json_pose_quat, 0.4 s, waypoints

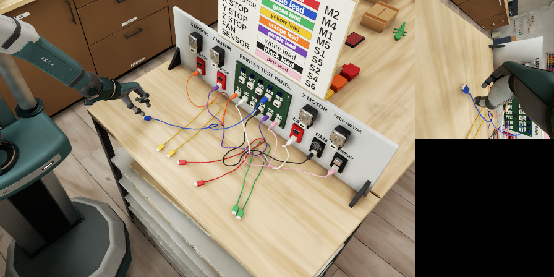R 163 470 58, 50 24 -83, -44 90 0, 15, tips 15 25 125, 15 68 126, 7 43 74. Base. Camera 961 24 1009, -45 42 -78, 69 72 -1
{"arm": {"position": [0.163, 0.470, 0.058], "rotation": [0.284, -0.216, 0.932, 0.064], "gripper": 0.015, "thumb": [0.015, 0.025, 0.125], "index": [0.015, 0.068, 0.126], "middle": [0.007, 0.043, 0.074]}, "base": [0.000, 0.000, 0.000]}

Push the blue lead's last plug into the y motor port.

{"arm": {"position": [0.164, 0.471, 0.031], "rotation": [0.298, -0.227, 0.925, 0.073], "gripper": 0.016}}
